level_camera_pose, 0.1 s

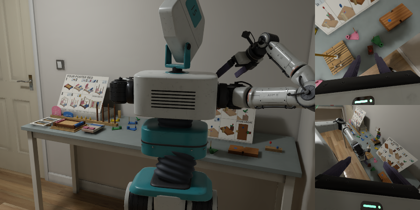R 319 166 1267, -41 60 69, 85 -3 52, 128. L 217 544 1483, 33 90 28, 65 0 -76, 54. Base. Camera 1435, 0 24 97, 100 -1 0
R580541567459560569585497552128 L554636621533590528565500424054 B500500500

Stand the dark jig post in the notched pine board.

L559636620534590528564500424054
